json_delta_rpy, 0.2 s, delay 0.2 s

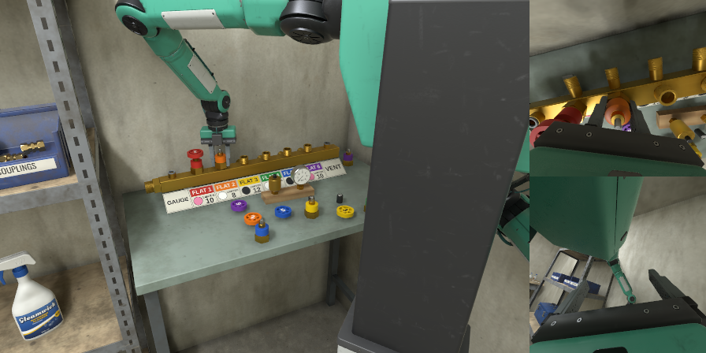R 158 25 331, -13 79 60, 90 -16 41, 110. L 319 670 105, 0 0 -100, 48 -87 0, 38. Base. Camera -581 -16 609, 77 45 -45, 49 -87 -2

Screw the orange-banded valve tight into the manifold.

{"left": {"rotation": {"roll": 0.0, "pitch": 0.0, "yaw": 0.3}, "grip": 0.47}}
